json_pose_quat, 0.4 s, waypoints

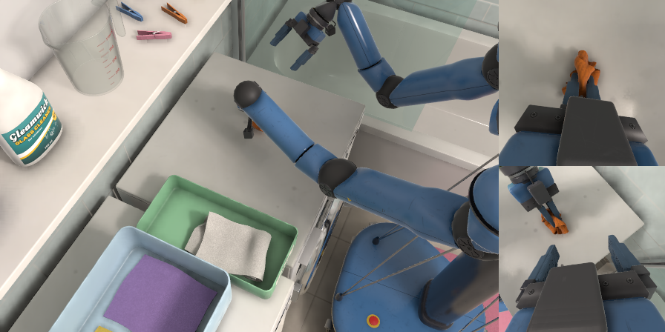R 629 -290 999, 49 51 -71, 82 -54 17, 94. L 646 -145 875, -1 -47 -89, -100 3 0, 15. Base. Camera 342 693 1995, 20 -49 -85, -93 -38 0
{"right": {"position": [0.629, -0.290, 0.999], "rotation": [0.106, -0.798, -0.466, -0.368], "gripper": 0.094}, "left": {"position": [0.646, -0.145, 0.875], "rotation": [0.170, 0.677, -0.696, 0.169], "gripper": 0.015}, "base": [0.000, 0.000, 0.000]}

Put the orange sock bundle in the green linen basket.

{"right": {"position": [0.629, -0.290, 0.998]}, "left": {"position": [0.646, -0.145, 0.873], "rotation": [0.168, 0.678, -0.697, 0.166], "gripper": 0.006}}
